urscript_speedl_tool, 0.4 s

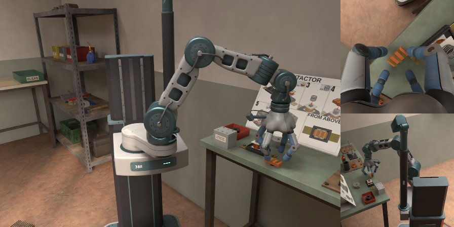R 364 445 862, 0 100 0, 77 0 64, 66, tips 0 -42 158, 42 0 158, 0 42 157, -42 0 157. Base. Camera 496, -1 32 95, 100 2 0

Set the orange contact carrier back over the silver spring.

speedl(in_tool([0.000, -0.001, 0.060, 0.00, 0.00, 0.00]), a=5)
rq_move(151)
set_thumb([0.000, 0.000, 0.000])
set_index([0.000, 0.000, 0.000])
set_middle([0.000, 0.000, 0.000])
set_ring([0.000, 0.000, 0.000])
set_base([0.000, 0.000, 0.000])
